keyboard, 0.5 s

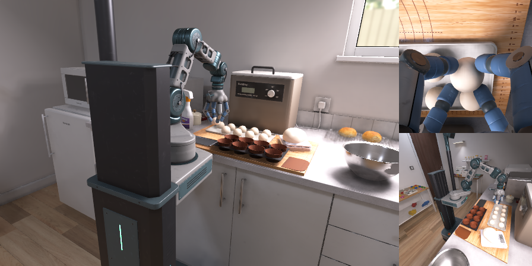R 98 340 1303, 0 100 0, -23 0 97, 35, tips 0 -25 158, 29 0 157, 0 29 158, -27 0 158. Base. Camera 1281, 1 31 95, 100 -2 0

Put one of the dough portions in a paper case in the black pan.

> d15 r3 s112 x16
